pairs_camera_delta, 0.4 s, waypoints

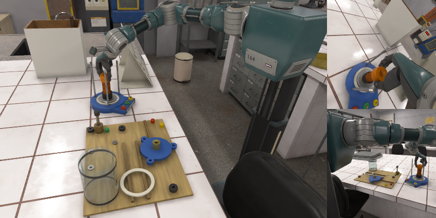R -277 -156 1102, -2 82 57, -69 -42 58, 44, tips 15 16 124, 23 75 125, 6 75 125, -10 43 56, -22 42 50. Base. Camera 644, 4 -83 -55

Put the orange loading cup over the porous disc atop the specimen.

position x=+0 y=+0 z=+0 grip=+9 thumb thumb_x=+0 thumb_y=-6 thumb_z=+0 index index_x=+0 index_y=+5 index_z=+0 middle middle_x=+0 middle_y=+5 middle_z=+0 ring ring_x=+0 ring_y=+0 ring_z=+0 little little_x=+1 little_y=-1 little_z=+0 | base forward=+0 left=+0 turn_left=+0.0
